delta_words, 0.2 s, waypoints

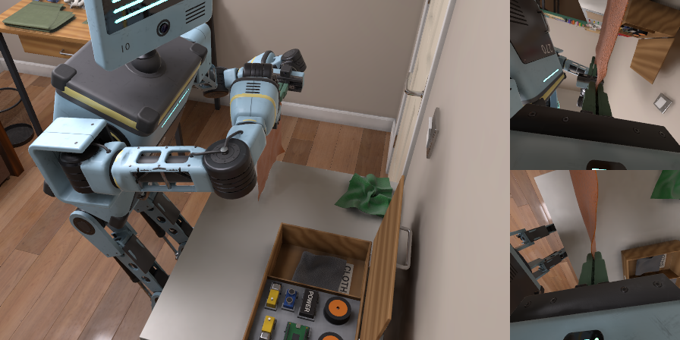R -5 838 999, 0 100 0, 96 0 -28, 2. L 57 832 1205, -28 0 -96, 96 0 -28, 2. Base. Camera 1096, -1 69 73, 100 2 0

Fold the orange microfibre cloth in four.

R right 0 close 2 L close 2 B500500500
